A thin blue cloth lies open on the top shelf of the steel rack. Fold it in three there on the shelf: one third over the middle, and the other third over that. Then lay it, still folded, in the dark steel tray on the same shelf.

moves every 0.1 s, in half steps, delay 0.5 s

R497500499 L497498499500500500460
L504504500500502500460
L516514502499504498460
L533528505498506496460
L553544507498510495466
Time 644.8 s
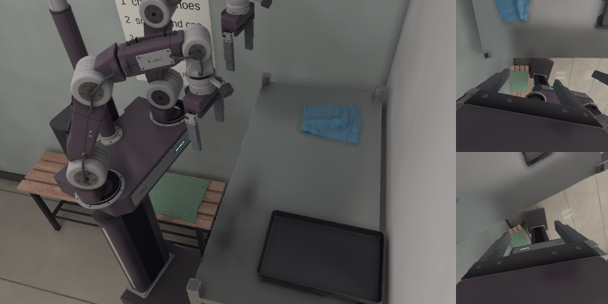C547 R477686439500600500452500412110e416634433 L501670501500600500452500412110e445631511

L568556509497512493500
R500498500 L573560511496514491500
L573560511494514492500
L575560511494514492500
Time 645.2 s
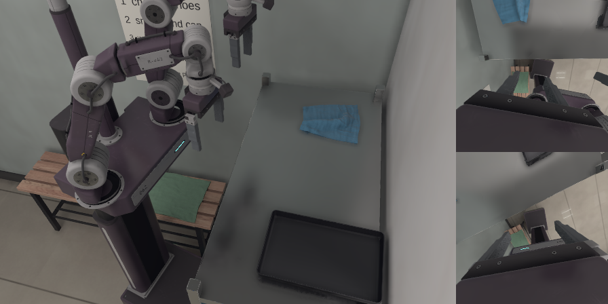C547 R477687439500600500452500412110e416634433 L506674501501600499449500414028e446631511

L575562511496516491500
L573562511496516491500
L573560511496514491500
L575560511494514492500
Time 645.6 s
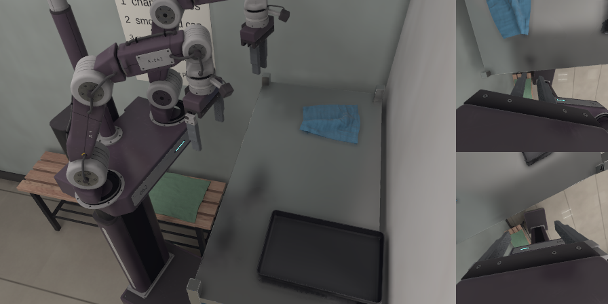C547 R477686439500600500452500412110e416634433 L521687504505600495441499419028e454632511

L575560511494514492500
L575562511494514492500
L573560511494514492500
L573560511494514492500
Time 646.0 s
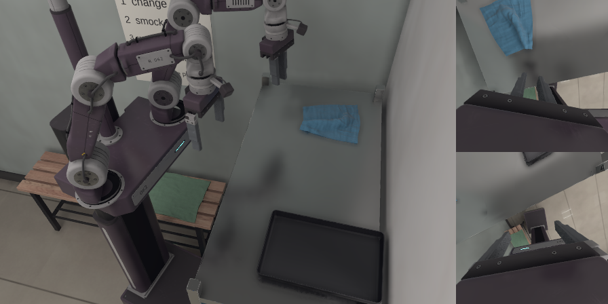C547 R477686439500600500452500412110e416634433 L535699506509599491433499425028e465636512

L573558511494514492500
L570558510494514492500
L556546508495512493500
L537530505498508495500
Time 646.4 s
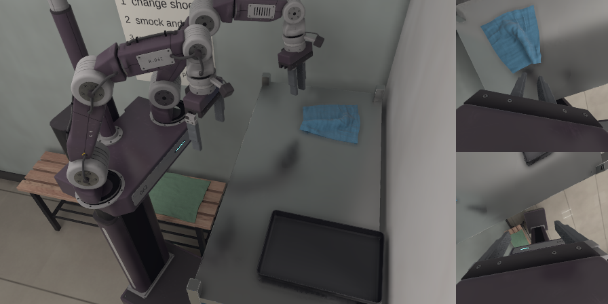C547 R478686439500600500452500412110e416634433 L551712508512598485426499433028e479644515

L519514503
hold
L497498497499500498500
L497496497
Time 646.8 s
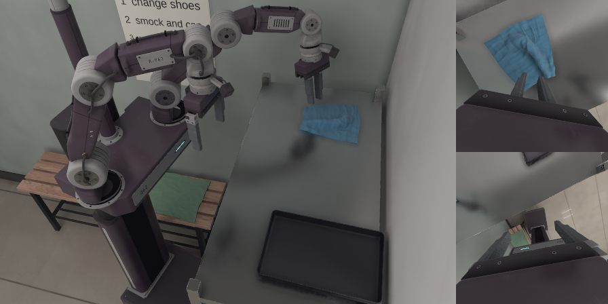C547 R478686439500600500452500412110e416634433 L565725511513597480420499441028e493657518

hold
hold
hold
hold
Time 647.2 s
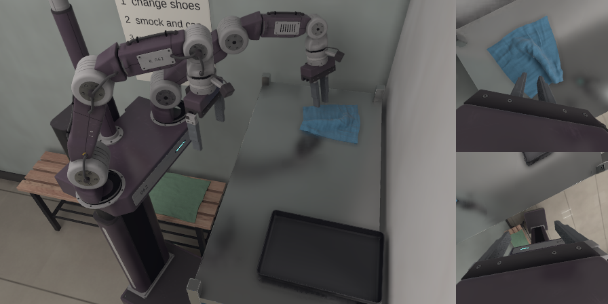C547 R477686439500600500452500412110e416634433 L568727511515597479419500442028e495660519

hold
L492494497
L492494497
hold
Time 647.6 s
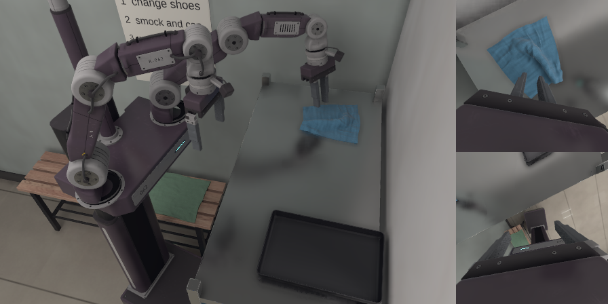C547 R478686439500600500452500412110e416634433 L569727511515597479419500442028e495660519

L496498500
hold
hold
L497506499
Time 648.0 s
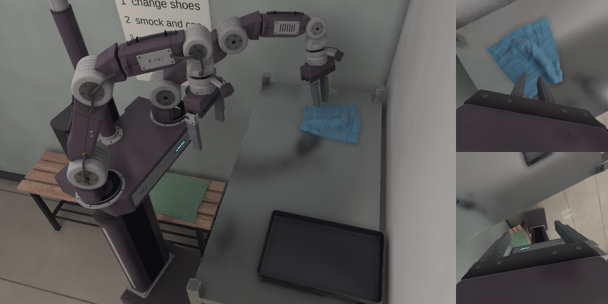C547 R477686439500600500452500412110e416634433 L568726511515597479419500442028e494660519

L497516499
L497528499
L498534501
L501540502
L501540502
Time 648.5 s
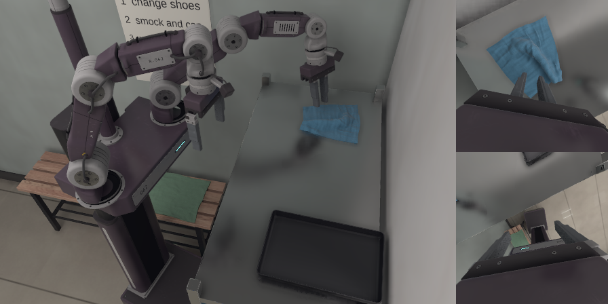C547 R478686439500600500452500412110e416634433 L568727511515597479419500442028e494660519

L498532501
L498520501
L497510499
hold
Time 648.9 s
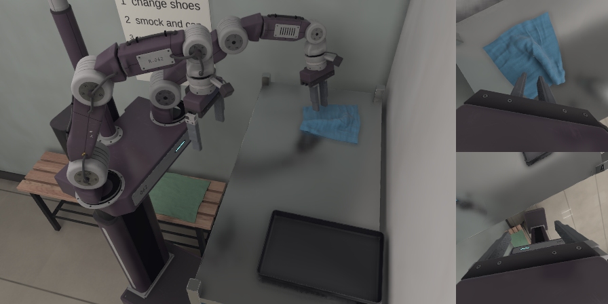C547 R477686439500600500452500412110e416634433 L568733511515597479419500442028e495661519

hold
hold
R503504501499496498460 L493502494500502500500
R510512502498492496460 L486502489500504500500
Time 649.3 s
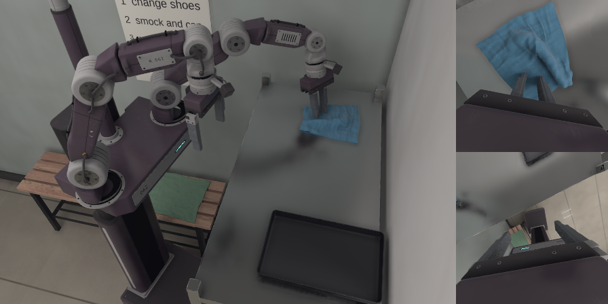C547 R477686439500600500452500412110e416634433 L569739512515597479419500442027e496662519

R517522503498486495460 L472502477499506498500
R525530507497478493460 L460500465497508499500
R532538508496472491460 L450500456497510499500
R537544510497470488467 L446500452497512499500
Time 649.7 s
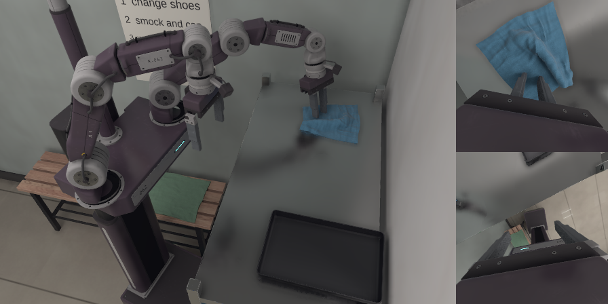C547 R478687439500600500453500412110e416634433 L569739511515597479418500442028e496662519

R539546513498468486500 L442500449497514499500
R539546513498466486500 L442500449497514499500
R539546513498466486500 L442500449498514501500
R539546513499468487500 L442502449496514502500
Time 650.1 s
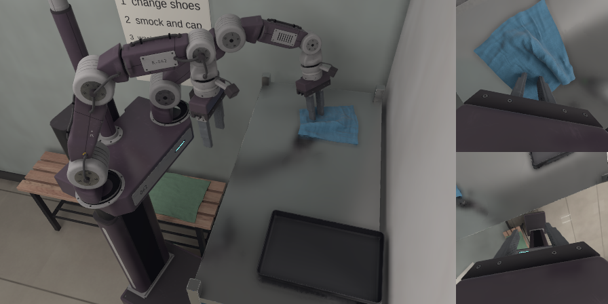C547 R482692440504600498464500407041e417635434 L563739507515596477416500446027e491655516

R539546513501468487500 L443502451496514500500
R541548514502468486500 L443500451496514500500
R542548516502466486500 L442502449497512499500
R542546516502466486500 L442502449497512499500
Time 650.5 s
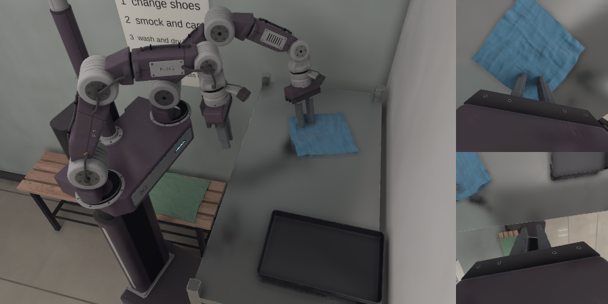C547 R491702443513599498487500401022e419636435 L552739497514596475411501454027e483647513

R541546519502468486500 L441502450496514502500
R542546521504468485500 L443502451496514502500
R541542523505470487500 L449502455497512499500
R538536521504476489500 L456502460498510501500
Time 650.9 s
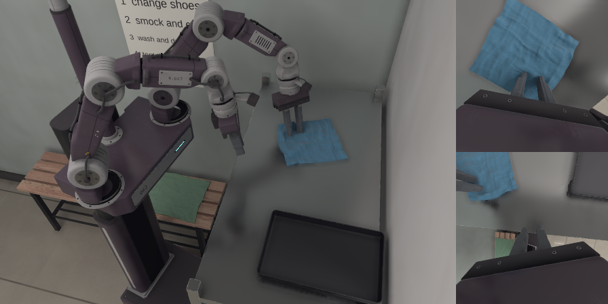C547 R500713446522598503511500401022e423638435 L541739487512595471407500462027e476642509

R527524516503484492500 L467502471498508501500
R516514511502490495500 L478502481498506501500
R507506506501494497500 L487502490
hold
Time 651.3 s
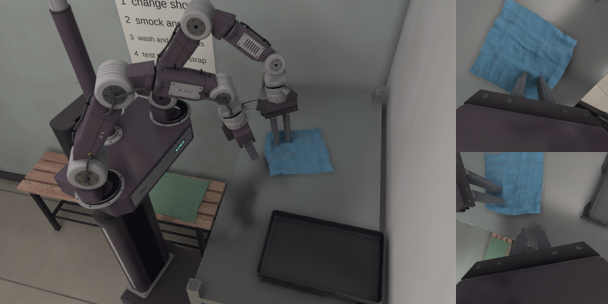C547 R509723451529595511534500406022e429641435 L530739477510594469404501471027e470639507

hold
hold
hold
hold
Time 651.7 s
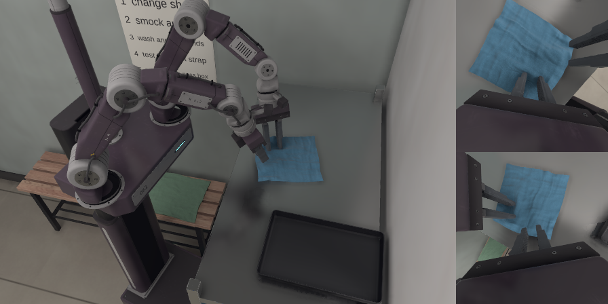C547 R515728454532594515544500410022e433643436 L525739472509594467403501476027e468638506

R495496498
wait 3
R511500495500496500500
R527502492500492500500
R549506487500488500500
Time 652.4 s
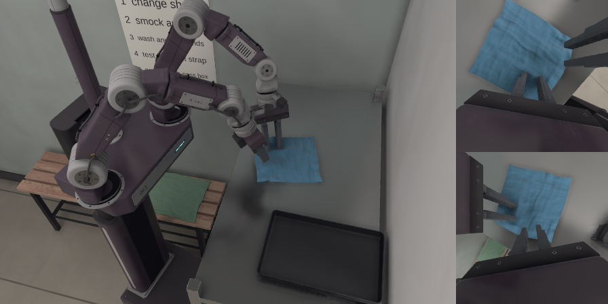C547 R515727454532593516545500411022e433643436 L524739472508594467403500476028e468638506

R564506482500486500500
R566506482500486500500
R562508481500486500500
R554516485500488500500
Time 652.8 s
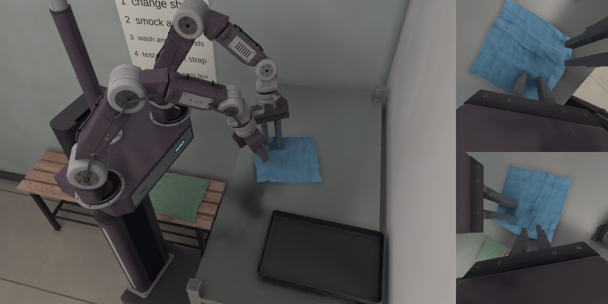C547 R516728454531594516546500411022e435645435 L524739472509594467403500476027e468638506

R549524487500490500500
R537534490499492498500
R525538493
R514530496
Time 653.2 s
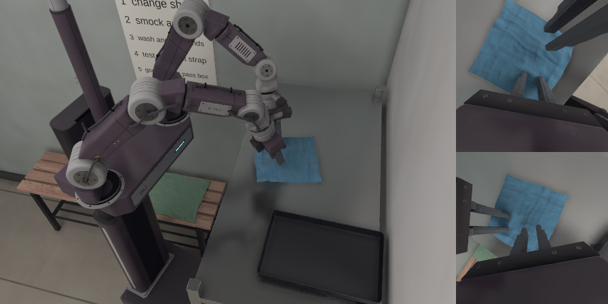C547 R529729450529594519555500417022e448657433 L524739472508594467403500476028e468638506

R505518498
hold
hold
R495504498500504500500
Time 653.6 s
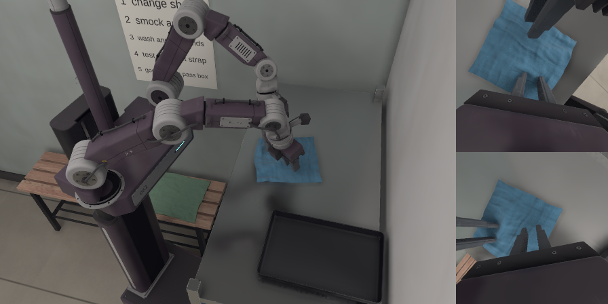C547 R539737448526594521561500421022e457672432 L524739472508594467403500476028e468638506

R489504494498510501500
R481504491499518503500
R473504488499524503500
R468504486497528503500
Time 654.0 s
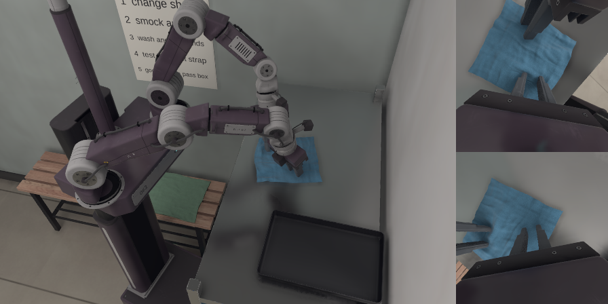C547 R540739448527594521561500421022e458673432 L524739472508594467403500476028e468638506

R466504487498528505500
R468504486498528505500
R468504488498528505500
R474504492497522503500
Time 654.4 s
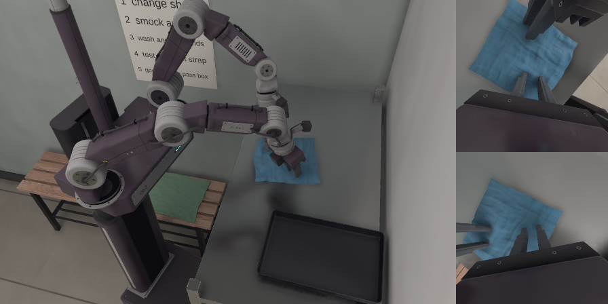C547 R538739446528594518553500415022e454666432 L524739472508594467403500476028e468638506

R482504495499514503500
R489504496
hold
hold
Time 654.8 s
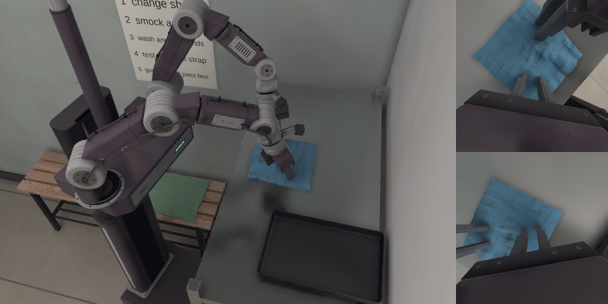C547 R532739444529595511535500406022e449659433 L524739472508594467403500476028e468638506

hold
R496498500 L499492498
R496490500 L501480497
R499478498 L517460495503498501500
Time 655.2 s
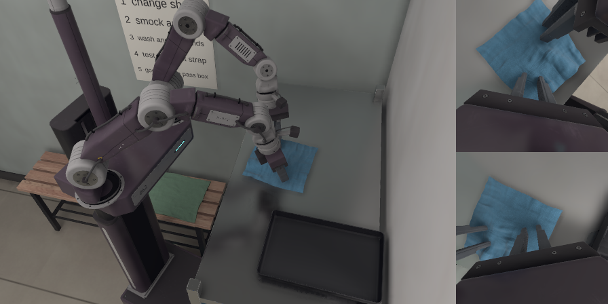C547 R529739443529595508527500404022e448657434 L524739472508594467403500476028e468638506

R502464495 L534448494504496500494
R507460486501498497500 L561458488507492501500
R516462477500494496500 L582480483511490504500
R530474469501492493500 L590496482513488505500
R538488463503490492500 L589504483512488503500
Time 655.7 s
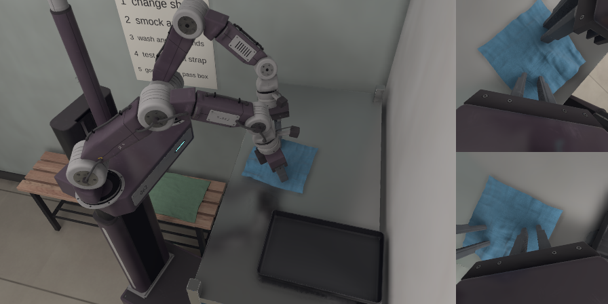C547 R529737443528596508527500404022e448657434 L526735471508594468403500475028e467637506

R539498461504490489500 L577504486509490500500
R533500466502492490500 L562502488509492500500
R522498475501494493500 L541498493506494499500
R511498484502496495500 L520498496
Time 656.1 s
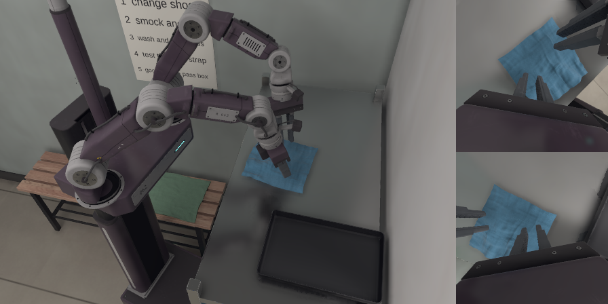C547 R532730440530595509530500405022e449658431 L539729469507596474405499470022e478645501

R503498492 L505498498
hold
hold
hold
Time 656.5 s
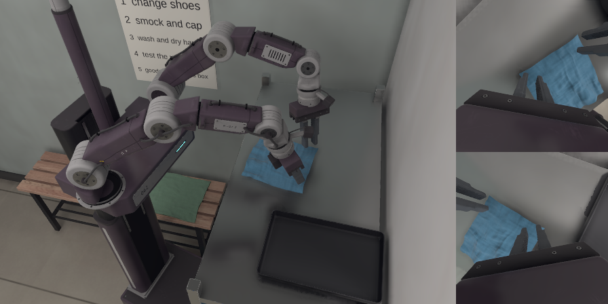C547 R541730432535593514536500407022e453664427 L556730466506598482407499463022e490657497

hold
hold
L497498499
L498498501
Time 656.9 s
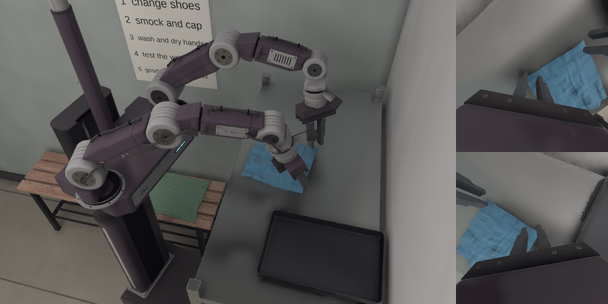C547 R542730431536592515537500407022e453665426 L557730466507598482407500463022e491658496

hold
hold
hold
R495510498 L496510500
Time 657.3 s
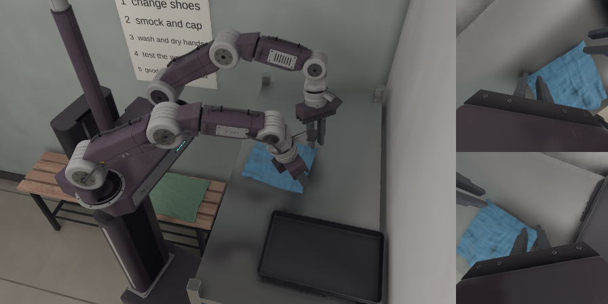C547 R542730431536592514537500407022e453665426 L557730466507598482407500463022e491658496

R492522497 L494522501
R490530498 L494532501
R492534497500502500500 L495534502500502500500
R492530497 L495530502
R493520499 L496520500
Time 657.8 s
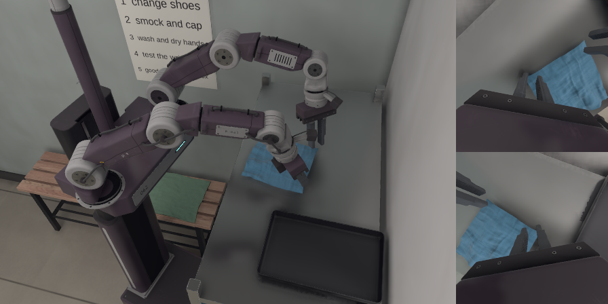C547 R542730431536592514537500407022e453665426 L558731466507598482407500463022e491658496

R493508503 L492508497
R492502508500500500490 L488502497502500499490
R494502507500500500490 L488502497500500500490
R496502506500500500490 L489502496500500500490
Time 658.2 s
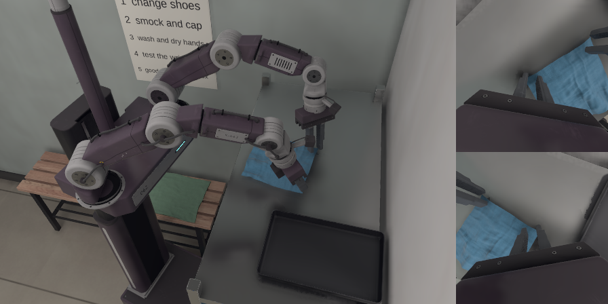C547 R541737431536592514536500407022e453665426 L557738467507598482407500464022e492659496

R495502504500500500496 L492502497500500500494
R495502504500500500494 L492502497501500502494
R496502506500500500494 L492502497
R496500506501500502495 L492502497500500500495
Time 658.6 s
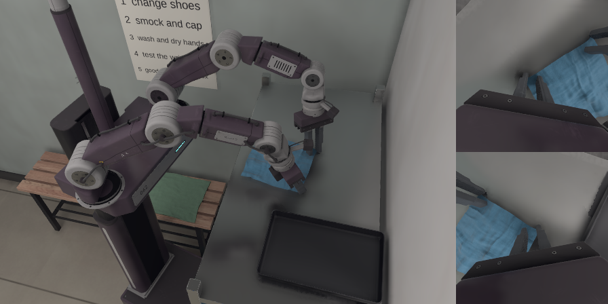C547 R540739431537592514536500407013e453664426 L556739466507598482407501464022e491658496

R495500504
hold
hold
R494494501499494498500 L493494499500508500500
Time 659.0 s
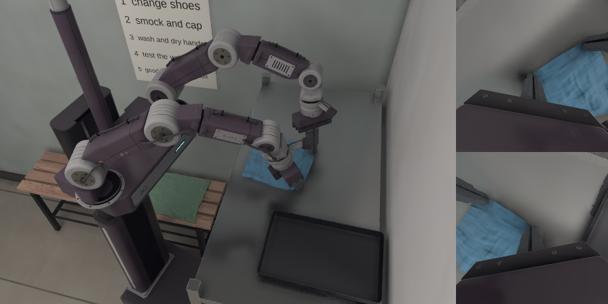C547 R540739432537592514536500407003e452663427 L555739466507598482407500464002e491658496

R492486501497486499500 L491486500500514500500
R489474505497476499500 L487476501501524497500
R485468506497468499500 L484468503501532497500
R482466508497464497500 L480466504500536496500
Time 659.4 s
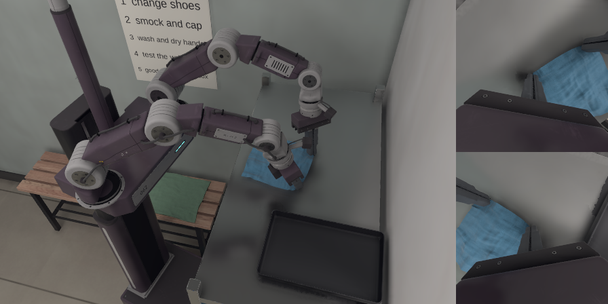C547 R540739433536592514536500407001e452664427 L555739466507598482407500464001e490657496

R481470506497464497500 L478468505500536496500
R479474507497464497500 L476472506501536497500
R479478507499464498500 L476478506501536497500
R478484510499462498500 L477484508500536496500
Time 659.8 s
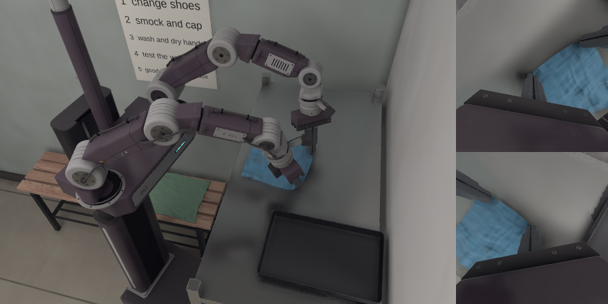C547 R539735434534592518550498414001e451662426 L553735466506598482402502479001e489655497

R476488511498462496500 L477486508500536496500
R475490509498464496500 L475490507498536496500
R474494510498464496500 L473494508499536498500
R475498509498464496500 L474496510499538498500
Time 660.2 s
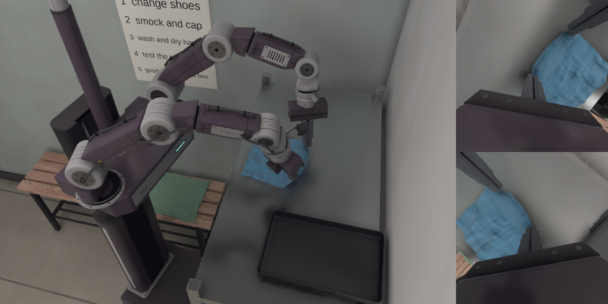C547 R535729436531592525571495430001e450661425 L549730468503598481400505506001e486652498

R475502509498464496500 L475500509498538496500
R475506507499464498500 L477504508498536496500
R475508507499464498500 L477508508498536496500
R475512509498464496500 L475512509498536496500
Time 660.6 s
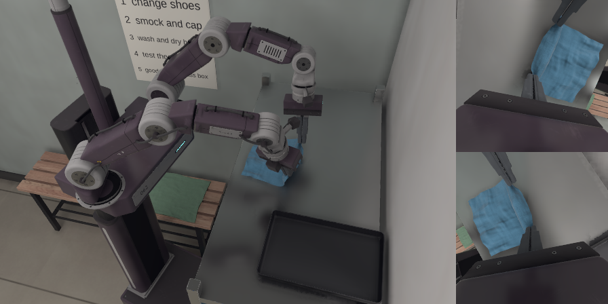C547 R531727438526592530585493449001e450660424 L545728469501598479404507528001e483649500

R477514508498464496500 L476514511498536496500
R475518509500464496500 L476518511499536498500
R476520506500464496500 L478520510497534499500
R482516504501472497500 L483516505497526499500
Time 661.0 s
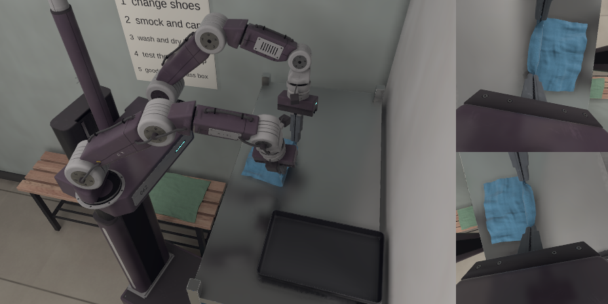C547 R526728440518592536597490476001e450661423 L540729471498598479418510556001e481647501

R488510503499482498521 L488510503499518498520
L494502501499510498500
R494498501500498500500 L496496500
hold
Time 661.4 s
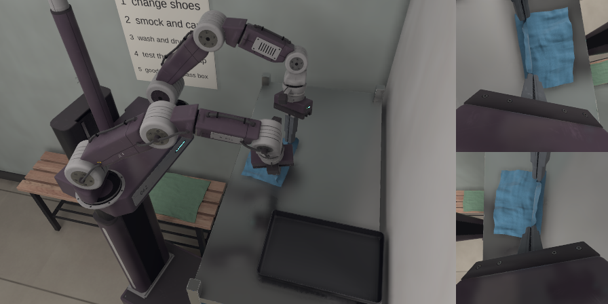C547 R522732442511591539599487502001e451662423 L536733473494597478435512575001e481646502

hold
hold
R497498499
hold
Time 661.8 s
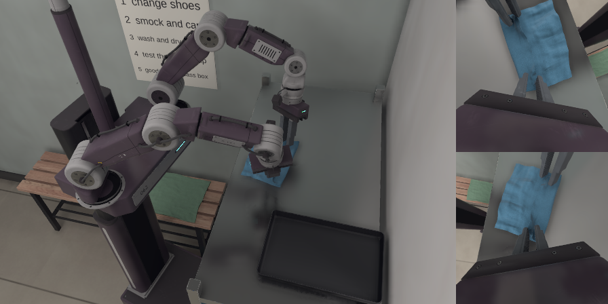C547 R521734442508591540598486511022e452663423 L535734474492597478442514580021e481646502

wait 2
R487486501498496501500 L488488503502502499500
R475476507493492503500 L478478510503506501500
R453476517485486506500 L457476521507516506500
R432486524479480507500 L438480532510524509500
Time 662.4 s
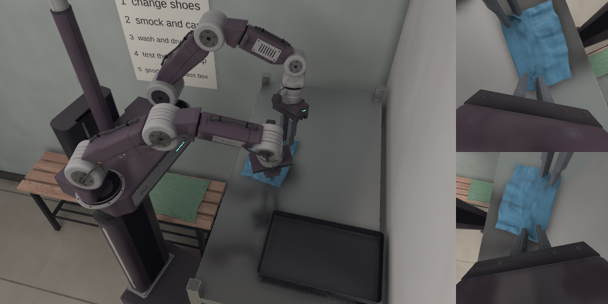C547 R521734442508591540599486510022e452663423 L535734474492597478442514580021e481646502

R423494528477474508500 L427490539512526508500
R424500527477474508500 L429498538513526505500
R443504519481480506500 L446502526511522504500
R463504510487488506500 L465502515508514503500
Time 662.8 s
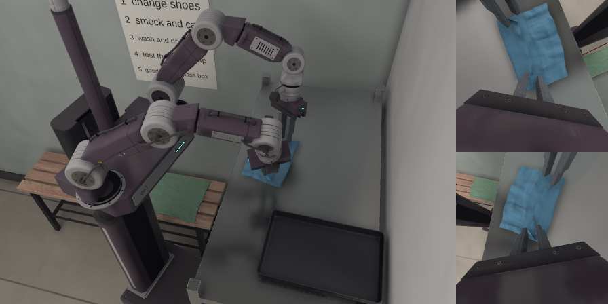C547 R517730444504593536598489517022e450660425 L531731476490598481446511583021e478644503

R484502503495494502500 L483500505503506503500
hold
R497498499 L497500499501500502500
hold
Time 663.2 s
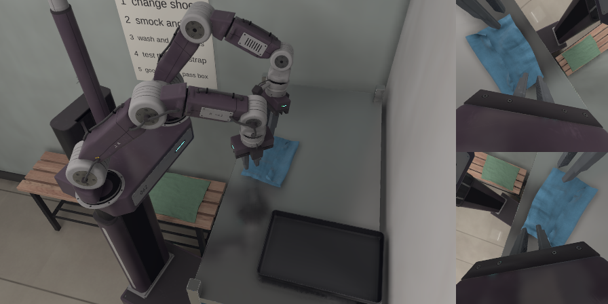C547 R502730449495598520594498534022e443652432 L518730484484598491461502592021e471640504

hold
hold
R494498501
L496498500
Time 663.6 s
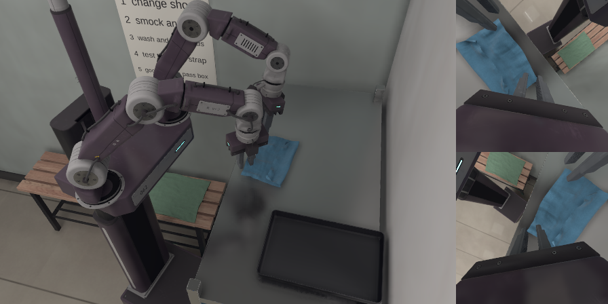C547 R501731450493598518593500536022e442651434 L516731484482598493464500593021e471639504

L496498500
R498498501
hold
hold
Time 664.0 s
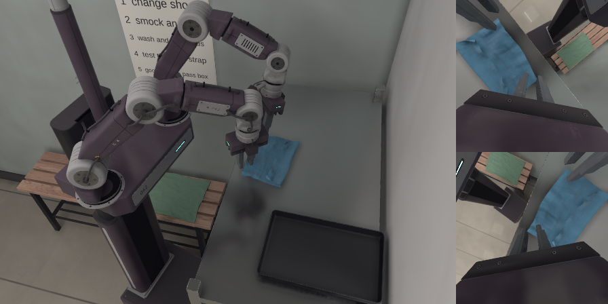C547 R500730450493598518593500536022e442651434 L516731485482598493464500593021e471639504

R496510500 L494508501
R493522499500498500500 L494520501
R494532501 L494532501500498500500
R494536501500498500500 L494536501500496500500
